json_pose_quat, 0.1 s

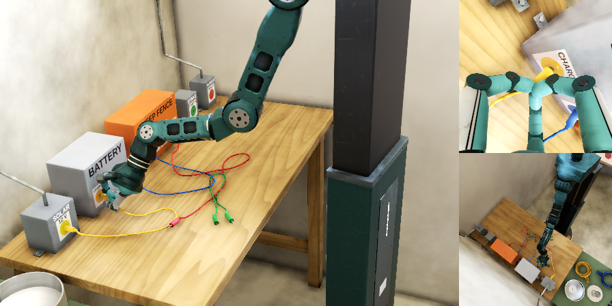R 551 211 46, 66 11 -75, 49 -81 32, 0, tips 0 -11 137, 3 1 133, -10 6 138. Base. Camera -583 1210 983, 51 -71 -49, -83 -55 -6
{"arm": {"position": [0.551, 0.211, 0.046], "rotation": [0.060, 0.884, 0.303, 0.352], "gripper": 0.000, "thumb": [0.000, -0.011, 0.137], "index": [0.003, 0.001, 0.133], "middle": [-0.010, 0.006, 0.138]}, "base": [0.000, 0.000, 0.000]}

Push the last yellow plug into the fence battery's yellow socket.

{"arm": {"position": [0.554, 0.212, 0.047], "rotation": [0.060, 0.883, 0.302, 0.353], "gripper": 0.009, "thumb": [0.000, 0.007, 0.122], "index": [-0.013, -0.008, 0.116], "middle": [0.015, -0.008, 0.114]}}
